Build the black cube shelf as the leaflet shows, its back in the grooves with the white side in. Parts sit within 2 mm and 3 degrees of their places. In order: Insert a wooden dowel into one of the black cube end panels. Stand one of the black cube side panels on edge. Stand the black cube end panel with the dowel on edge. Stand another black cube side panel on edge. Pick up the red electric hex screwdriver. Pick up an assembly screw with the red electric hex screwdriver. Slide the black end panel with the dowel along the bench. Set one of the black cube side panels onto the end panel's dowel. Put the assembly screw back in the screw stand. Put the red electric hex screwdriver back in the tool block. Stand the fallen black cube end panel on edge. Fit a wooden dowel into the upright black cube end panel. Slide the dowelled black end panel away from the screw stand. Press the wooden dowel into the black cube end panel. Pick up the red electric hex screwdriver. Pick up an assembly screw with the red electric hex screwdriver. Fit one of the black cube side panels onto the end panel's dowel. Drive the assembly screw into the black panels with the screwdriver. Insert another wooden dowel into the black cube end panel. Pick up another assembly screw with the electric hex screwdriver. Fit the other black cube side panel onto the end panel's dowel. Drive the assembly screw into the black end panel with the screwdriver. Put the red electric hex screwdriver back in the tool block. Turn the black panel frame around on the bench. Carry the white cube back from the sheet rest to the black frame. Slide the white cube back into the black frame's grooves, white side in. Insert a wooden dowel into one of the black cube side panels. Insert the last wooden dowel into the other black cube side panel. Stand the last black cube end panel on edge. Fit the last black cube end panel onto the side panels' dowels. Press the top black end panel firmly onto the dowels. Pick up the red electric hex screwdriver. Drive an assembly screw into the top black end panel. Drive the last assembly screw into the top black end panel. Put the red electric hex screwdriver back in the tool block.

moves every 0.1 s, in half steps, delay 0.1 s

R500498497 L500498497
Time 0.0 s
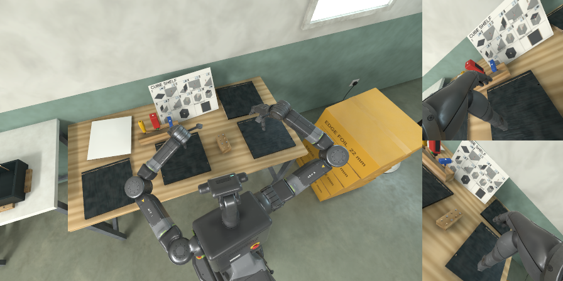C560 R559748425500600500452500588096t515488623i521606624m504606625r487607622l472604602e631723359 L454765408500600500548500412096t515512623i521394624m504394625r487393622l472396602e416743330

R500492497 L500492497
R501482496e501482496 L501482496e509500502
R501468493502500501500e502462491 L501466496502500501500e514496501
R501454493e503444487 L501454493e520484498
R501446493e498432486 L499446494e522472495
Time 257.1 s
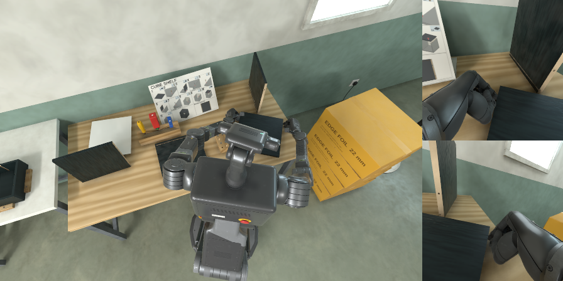C560 R620815467465579550537463585000t521544580i517548624m506543575r490540566l478539560e610765350 L544815485557576530533512406000t521456580i517452625m506456574r490460567l478461559e476748395

R470456499i500500499 L526456480
R472456500i500501500 L528456481
R473456501 L528456484
R475458503i500501500 L528456484e496480512
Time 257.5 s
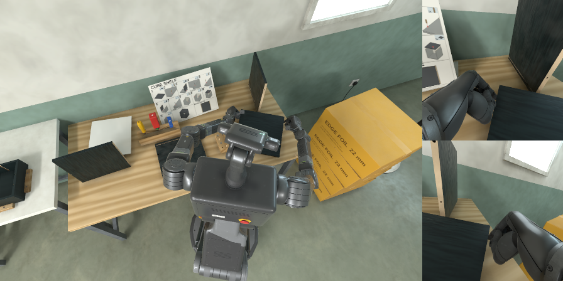C560 R619808466465579550536462585000t521544580i517549625m506543575r490540566l478539560e614764346 L543808483557576530532512406000t521456580i517452625m506456574r490460567l478461559e469745398

R473458504 L528456487e497478513
R473456504 L527456489i503515494e498478512
R473458504i500501500 L527456489e498482512
R475456506 L527454489e500480510
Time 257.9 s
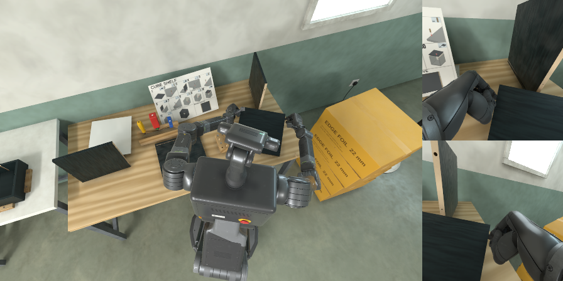C560 R619802466465579550536463585000t521544580i517550625m506543575r490540566l478539560e616763345 L544802483557576530532512406000t521456580i517452625m506456574r490460567l478461559e465742400

R475460506 L528458487i503513495
R475466506 L528462487
R475474503 L528470487
R475484503
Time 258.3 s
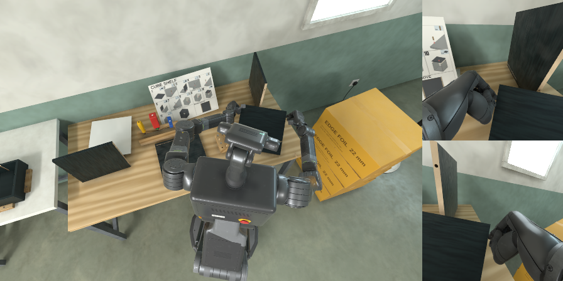C560 R620795466465579550536463585000t521544580i517551625m506543575r490540566l478539560e617763344 L544795484557576530532512406000t521456580i517452624m506456574r490460567l478461559e463739402

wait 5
Li503514494
Ri501498499
hold
L524490486
R474488500503496503500i501498499 L524486483504504495500
R473480496509496502500 L524478480508504493500
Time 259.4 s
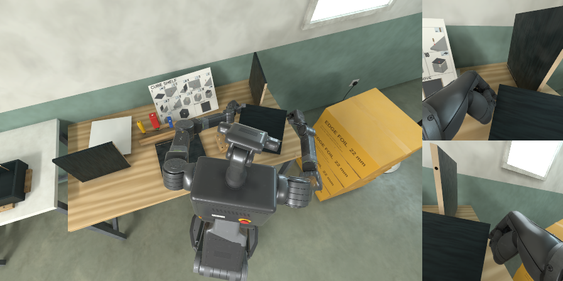C560 R620794466465579550536462585000t521544580i517552626m506543575r490540566l478539560e617763344 L544794484557576530532512406000t521456580i517452625m506456574r490460567l478461559e462738402

R472472493513498500500i501497499 L523468478513506493500
R472464490517498498500 L523460478516506493500
R473460489520496498500 L523454475518506491500
R473460489521496499500i501498499 L523454475518504491500e491504498
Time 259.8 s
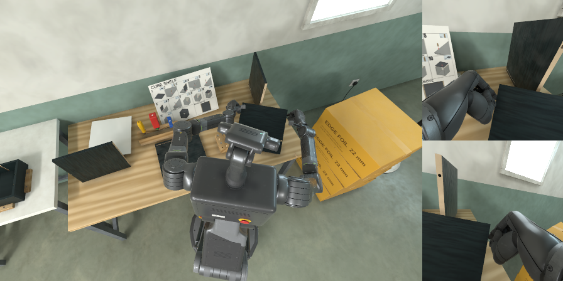C560 R619790465466576555536456582000t521544580i517551625m506543575r490540566l478539560e618764341 L543790483559573535532519407000t521456580i517452625m506456574r490460567l478461559e459740401

R473460489521496499500 L523456475519504492500i503515494
R473462489520496498500 L522456476519506492500
R474462487520496498500 L521456474520506491500
R473462486521496499500 L521456471520506491500i503514494
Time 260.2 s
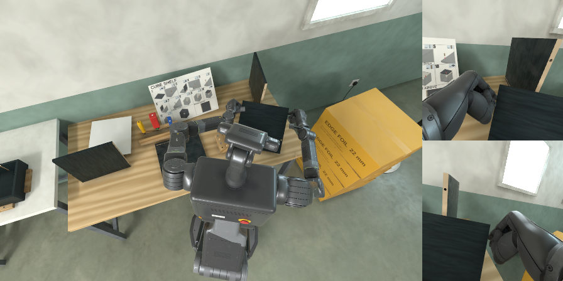C560 R619783463468569565535445576000t521544580i517549625m506543575r490540566l478539560e619765336 L543783481560566544534529410000t521456580i517453624m506456574r490460567l478461559e455741400

R471462485522496498500i500501500 L519456469520506491500i503514494
R471462485522496498500i500501500 L519456469522506492500i503512494
R471464485522496498500 L519458469522504492500e498510493
R471466482522496498500i500502500 L519460467522504492500i502509496e499508494
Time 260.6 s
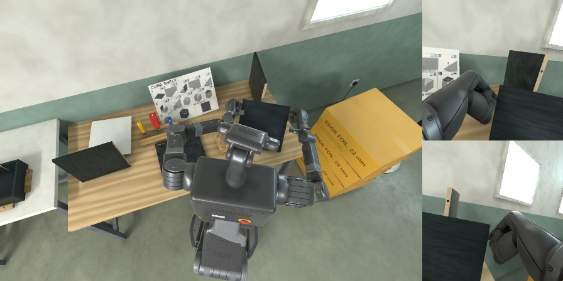C560 R619776460470560574533434567000t521544580i517549625m506543575r490540566l478539560e623764331 L542776478563557552534540415000t521457580i518455623m506456574r490460567l478461559e451743398

R472466480522496498500i500502500 L519460467522506492500
R471468479521496496500i500502500 L518462465523506490500i501507497
R471470479521496496500i500502500 L516466467520504491500
R469474481518496497500i500502500 L515470469519504492500i501507497
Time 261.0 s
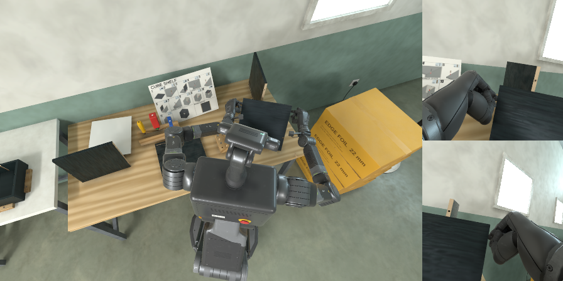C560 R618770457472550582531424557000t521544580i517550625m506543575r490540566l478539560e631758327 L542770474565547560536551422000t521457581i518456623m506456574r490460567l478461559e449745397

R472480487513496500500 L517476475i501507497
Ri500502500 Li501506497
Li501506497
Ri500502500 Li500505498
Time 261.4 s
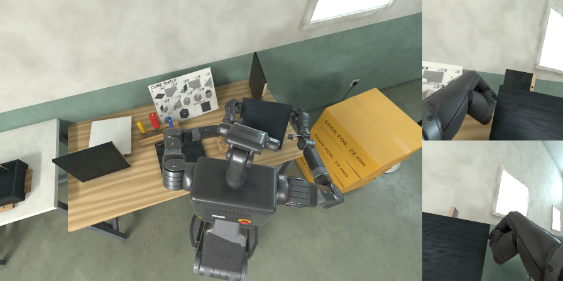C560 R617767454473543586530419550000t521544580i517550625m506543575r490540566l478539560e632757324 L541767472566540564537556426000t521457581i518455623m506456574r490460567l478461559e447747395

Li500504498
Li501506497
Li500505498
hold
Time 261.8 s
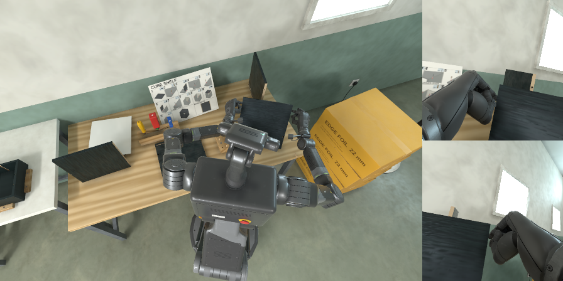C560 R617767454473543586530419550000t521544580i516552626m506543575r490540566l478539560e632757325 L541766472566540564537556426000t521457580i517453624m506456574r490460567l478461559e447747395

Ri501499499 Li500504498
Li500504498
Li500503498
hold
Ri501498499 Li499503499
R477496497i501498499 L518492487501504498500i499503499
R475490490503496500500i501498499 L516486480505504497500
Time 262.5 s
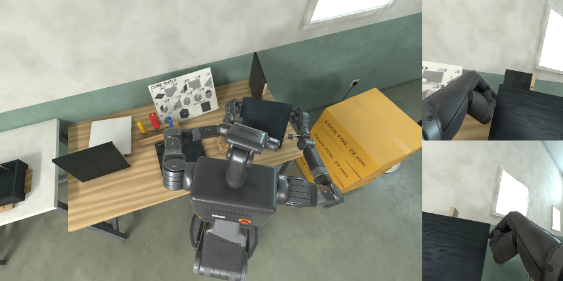C560 R617767454473543586530419550000t521544580i517552626m506543575r490540566l478539560e632757325 L542766472566540564537556426000t521456580i517450625m506456574r490460567l478461559e447747395

R474486481508496499500i501498499 L513480472508504496500i500507497
R473480473513496497500 L509472463512504494500
R472478465513496497500 L507470459514504496500e491502498
R470478461513496497500 L508470455514506496500i501509496e491502498
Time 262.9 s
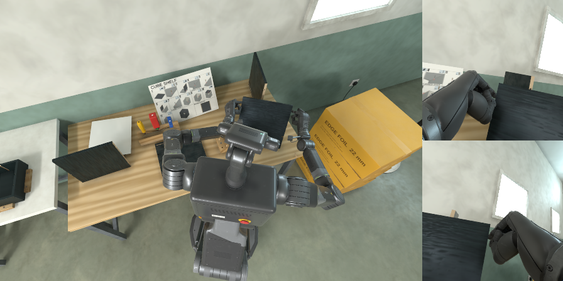C560 R616764452473539588529416546000t521544580i517550625m506543575r490540566l478539560e633757322 L541764469566537566538559429000t521456580i516448626m506456574r490460567l478461559e446748394

R471482459513496497500 L508474452514506496500i501509496e491504495
R471484459513496497500 L507476449512506494500e492508491
R471486459511496499500 L507482447512504494500e493510489
R471488456511496499500i501500500 L506482445512504494500i500506497
